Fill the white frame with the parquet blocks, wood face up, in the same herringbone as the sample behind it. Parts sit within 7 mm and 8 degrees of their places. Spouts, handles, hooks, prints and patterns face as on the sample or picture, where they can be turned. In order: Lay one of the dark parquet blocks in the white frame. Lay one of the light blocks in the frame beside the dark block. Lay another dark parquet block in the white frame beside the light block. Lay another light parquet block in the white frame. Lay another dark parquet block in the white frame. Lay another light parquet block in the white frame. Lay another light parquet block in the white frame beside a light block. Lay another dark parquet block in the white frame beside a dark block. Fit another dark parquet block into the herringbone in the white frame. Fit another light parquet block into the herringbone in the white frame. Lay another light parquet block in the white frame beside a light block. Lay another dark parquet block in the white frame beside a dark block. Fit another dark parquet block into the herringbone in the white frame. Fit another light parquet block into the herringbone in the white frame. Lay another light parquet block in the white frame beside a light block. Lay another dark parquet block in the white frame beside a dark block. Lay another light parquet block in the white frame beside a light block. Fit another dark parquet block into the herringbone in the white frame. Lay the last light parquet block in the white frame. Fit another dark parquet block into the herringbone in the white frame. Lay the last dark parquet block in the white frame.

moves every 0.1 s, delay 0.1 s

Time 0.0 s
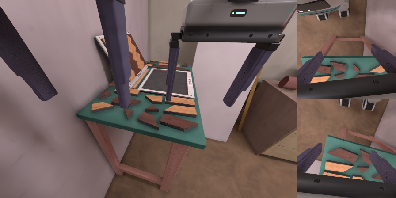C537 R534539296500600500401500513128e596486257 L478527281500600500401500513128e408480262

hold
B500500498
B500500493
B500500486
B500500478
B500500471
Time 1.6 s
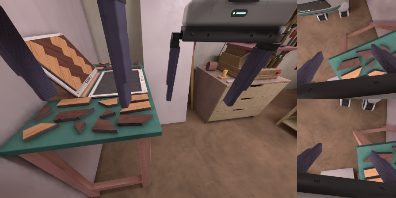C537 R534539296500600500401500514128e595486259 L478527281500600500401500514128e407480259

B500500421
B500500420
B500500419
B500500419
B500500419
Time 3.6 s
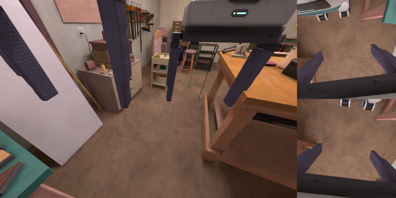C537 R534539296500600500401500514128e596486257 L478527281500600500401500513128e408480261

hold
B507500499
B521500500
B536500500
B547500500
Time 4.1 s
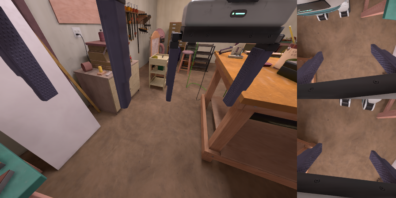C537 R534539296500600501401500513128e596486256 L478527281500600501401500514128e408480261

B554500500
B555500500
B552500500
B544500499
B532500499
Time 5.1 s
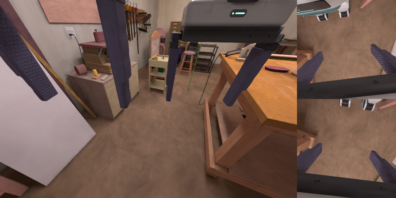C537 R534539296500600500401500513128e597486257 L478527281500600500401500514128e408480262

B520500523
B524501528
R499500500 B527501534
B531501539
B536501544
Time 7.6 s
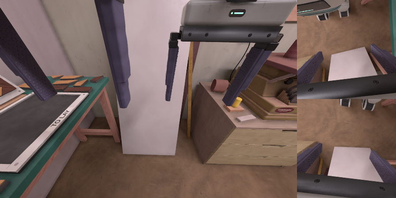C537 R534539296500600500401500514128e597486250 L478527281500600500401500513128e409480261

B560504574
B557504572
B555503569
L499500499 B552503565
B549503561
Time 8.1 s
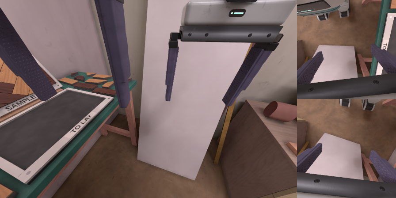C537 R534539296500600500401500514128e597486251 L478527281500600500401500513128e409480261

B546503557
B542502553
B538501548
B535501544
B531501539
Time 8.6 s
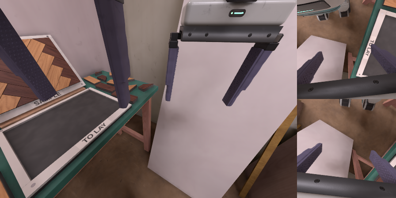C537 R534539296500600500401500514128e597486253 L478527281500600500401500513128e408480261

L500500500 B527501533
B522501527
R501500499 B518500522
B513500517
R501500499 L501500500 B509500511
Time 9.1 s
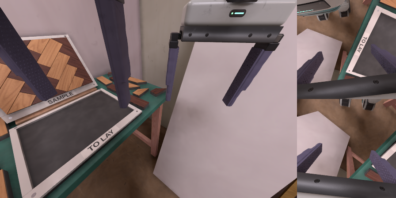C537 R534539296500600500401500514128e596486255 L478527281500600500401500513128e408480261

B504500505
hold
hold
B502500502
B510500512
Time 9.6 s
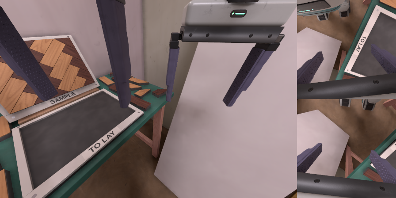C537 R534539296500600500401500514128e596486257 L478527281500600500401500513128e408480262

B522501528
B534501543
B544502555
R499501502 L499501502 B550503562
B551503565
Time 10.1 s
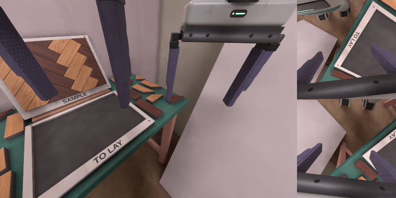C537 R534539296500600500401500514128e597486251 L478527281500600500401500513128e409480261

B548503562
B542502554
L500499498 B533501542
B521501527
B508501511
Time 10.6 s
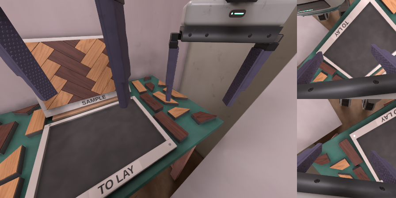C537 R534540296500600500401500514128e597486254 L478527281500600500401500513128e408480261

R501499497
L501499498
hold
hold
hold
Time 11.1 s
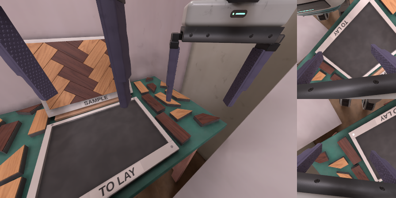C537 R534540296500600500401500514128e596486257 L478527281500600500401500513128e408480262

hold
hold
hold
L493501501500495500460
L484504502500489500460
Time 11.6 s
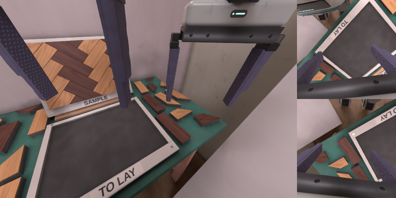C537 R534540296500600500401500514128e597486256 L478527281500600500401500512128e408480262

L469517504500481500460e472518497
L457534506500472500500e459530496
L449555507500467500500e450545497
L445571506500465501460
L444578504500464501460
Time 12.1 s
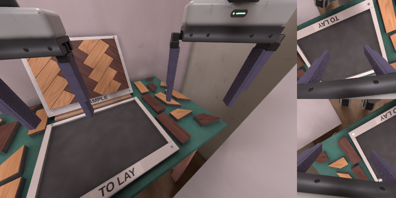C537 R534540296500600500401500514128e597486257 L456547284500600500406500465088e390494260

L445576502500463500460
L445562501500463500460
L447545501500465501460
L459523501500473501460
L473506500500482502500
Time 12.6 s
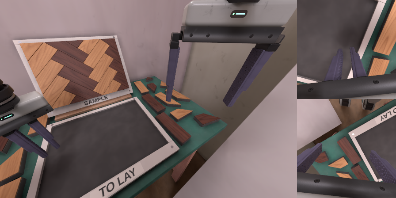C537 R534540296500600500401500514128e597486257 L427581285502600500450500414009e368535246

L479499500500487502500
L479498501500488501500
L479499501500487501500e498508488
L479500500500487501500e498501484
L477500499500485500500e498500479
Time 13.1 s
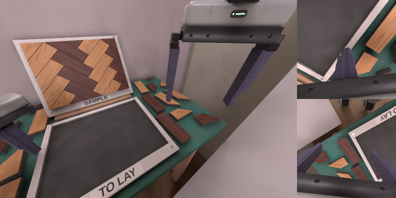C537 R534540296500600500401500514128e597486257 L415581285500600500475500403000e367546238

L474500499500483500500e499500479
L473500498500483501500e499500479
L470500498500481501500e500500479
L460501497500473500500e501498471
L450502495500466500500e503490467
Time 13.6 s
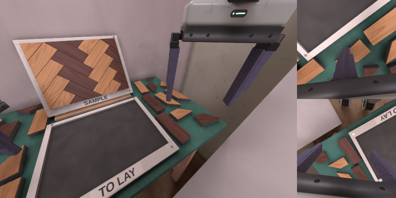C537 R534539296500600500401500514128e597486257 L399581284501600500510500401000e366547226

L445503493500464501500e504484466
Re499500500 L444503493500464501500e506478469
L445503492500464501500e507473473
L446503491500464501500e508468479
L449503491501466501500e507474486
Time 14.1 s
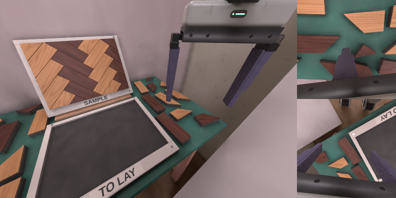C537 R534540296500600500401500514128e597486256 L368583280501600499572499430000e369537209

L455503491501470501500
L468503494500478501500
L481503497500487501500
L492502499500494500500
hold
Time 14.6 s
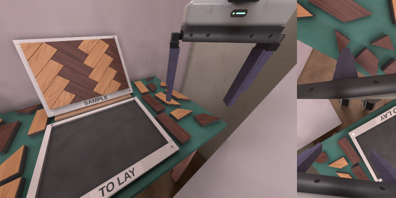C537 R534539296500600500401500514128e597486256 L350584276500600500594500467000e371529205

hold
hold
L500501501
L501503505
L502507510500501501500
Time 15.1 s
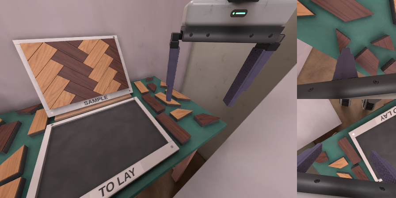C537 R534539296500600500401500514128e597486256 L350584277500600500594500467000e371529205

L502509512
L502509511
L502508508
L501507504
L500506502
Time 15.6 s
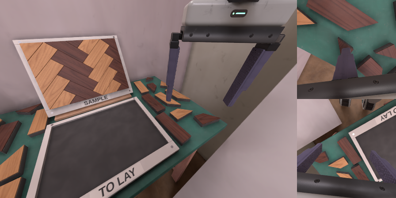C537 R534539296500600500401500514128e597486256 L351589282500600500594500466000e370530209

L500504501
L500505500
hold
L500506500500501499500
hold
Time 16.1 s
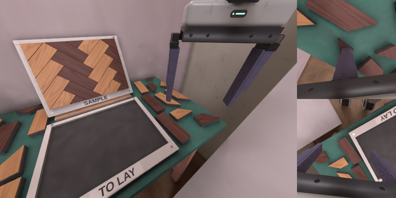C537 R534540296500600500401500514128e596486257 L351589282500600500594501466000e369530210

hold
L501501500
L503496499500500500540
L503495499500500500540
L501497499500500500540
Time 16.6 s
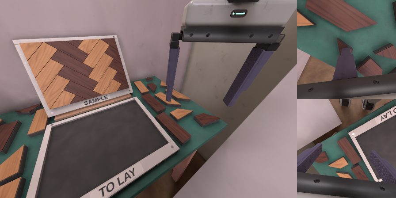C537 R534539296500600500401500514128e597486256 L352588282500600500594500466000e370530209

L500499500500500500540
L500500500500500500534
L500500500
hold
hold
L500503500
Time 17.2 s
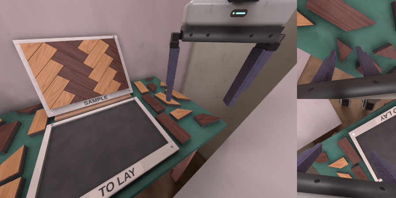C537 R534539296500600500401500514128e596486256 L352588282500600500594500466053e370530209

L500506500
L500506500
L500505500
L500504500
L500502500500500500460
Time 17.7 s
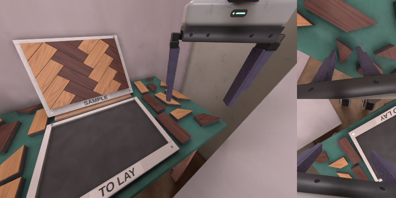C537 R534539296500600500401500514128e597486256 L352590282500600500594500466053e370530209

L500501500500500500460
L500501500500500500460
L500500500500500500460
L500500500500500500490
L500500500500500500490
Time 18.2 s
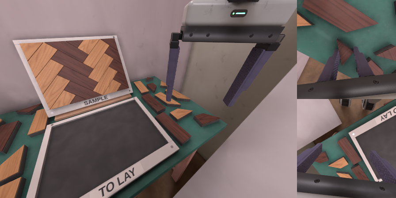C537 R534539296500600500401500514128e597486256 L352591282500600500594500466037e370530209

L500499500500499500490
L500495500
L500490500500500500500
L500484500e499503502
L501480501e499501503
L506480506500502500500e499495507
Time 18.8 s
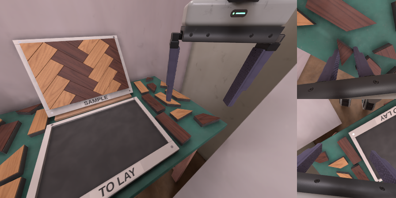C537 R534539296500600500401500514128e597486256 L352587282500600500594500466037e370530209

L514482512500504500500e498493513
L527487523500506500500e496498521
L539493533500509500500e495499530
L547496538500511500500e495503538
L552496539500512499500
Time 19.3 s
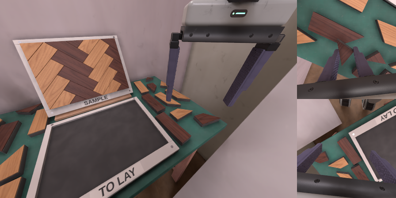C537 R534539296500600500401500514128e597486257 L363578292499600500590501457037e368528219

L554497538500513499500
L553498536500512500500
L546499529500510500500e507525549
Re501498501 L538500522501508499500e508511536
Re501501501 L534500519501507499500e509502529
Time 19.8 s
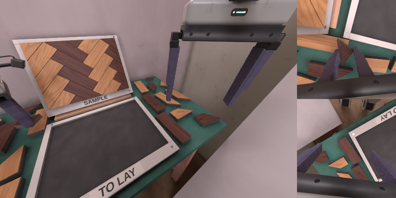C537 R534540296500600500401500513128e596486256 L392577311499600499579500438037e368541247

Re500502500 L540500522500508500500e512501535
L551502526500511500500e518501544
Re499500500 L559504527500512500500e523498545
Re500500500 L561506526500512499500e525491541
Re500500500 L559506523501512499500e526484536
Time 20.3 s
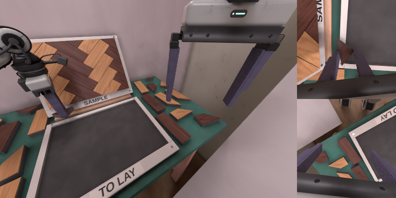C537 R534540296500600500401500514128e597486256 L417578324499600499566500425037e377541269

L556506520501511499500e526483531
L544505515501508499500e523486524
L529504509500506499500e516492515
L515502505e509498508
L505500502
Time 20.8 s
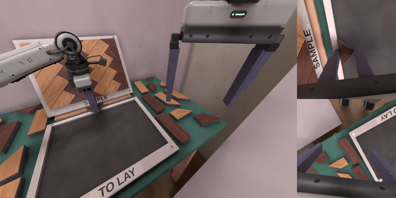C537 R534540296500600500401500514128e596486257 L444581334499600500551500414037e391534285

L501500500501500499500
hold
L499500500500500500500
L499503501
L498507502
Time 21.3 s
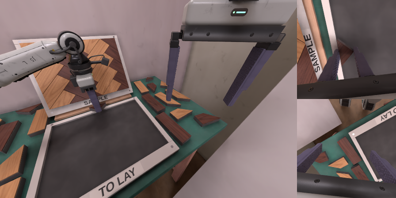C537 R534539296500600500401500514128e597486257 L445580334500600500551500414037e391534286

L498509501
L499510500
L499511500
L499510501
L499508502
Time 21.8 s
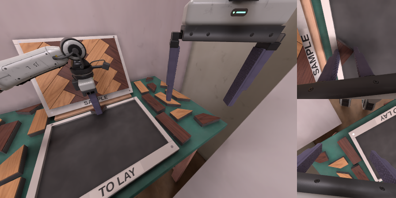C537 R534539296500600500401500514128e596486257 L444585335500600500551500414037e390536285

L499506502
L499503502
L499502501500500500510
L500501500500500500509
hold
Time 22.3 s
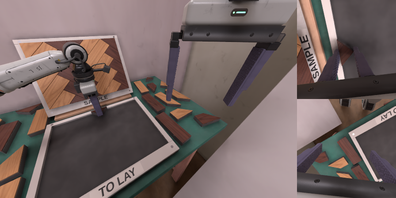C537 R534539296500600500401500514128e597486257 L444588336500600500551500414037e390537285

hold
hold
L500497500
L500493500
L500487500
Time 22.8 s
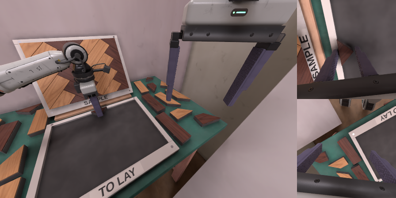C537 R534539296500600500401500514128e597486257 L444588336500600500551500414046e390537285

L500483500500500500523
L501486495500501500500
L501493487500503500500
L498497473500506500500
L492497458500509500500
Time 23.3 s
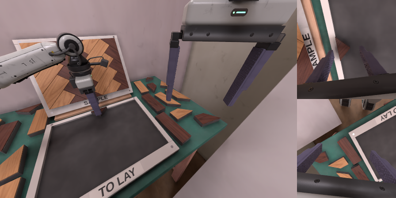C537 R534539296500600500401500514128e596486256 L444581333500600500549500413069e390535285

L479496453500511500500
L463496456499512500500
L450497465499513500500
L441497476499513500500
L437497487499513500500
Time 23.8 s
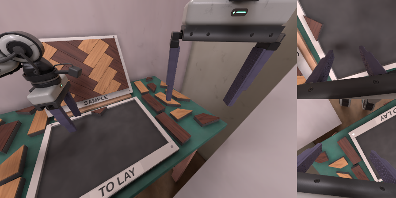C537 R534539296500600500401500514128e597486257 L429580311500600501529501404069e375537264

L436498494499513500500
L435499499499513501500
L436500502499513501500
L436501505500513501500
L435502508500513501500
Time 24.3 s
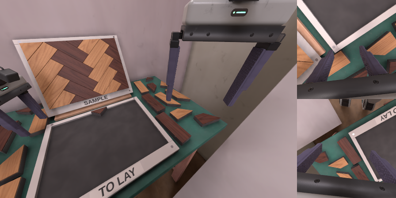C537 R534539296500600500401500514128e597486257 L394578308501600500504500400069e367539243

L435503510500513501500
L436504511500513502500
L436505513500513502500
L436506514501514501500
L439506514501513501500
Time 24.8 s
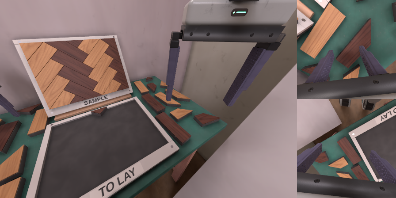C537 R534539296500600500401500514128e597486257 L358580313501600500479500402069e367539243

Re500499500 L444505514500511502500e509493532
L455504512500509502500
L469502509501506503500
L483502506500504502500
L493500503
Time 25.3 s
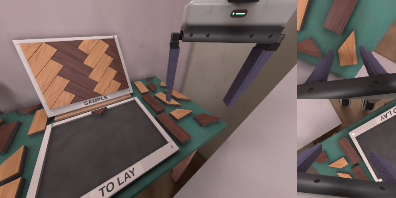C537 R534540296500600500401500514128e597486256 L332583318501600500461501408069e372537259

hold
hold
hold
L499504500
L499508500
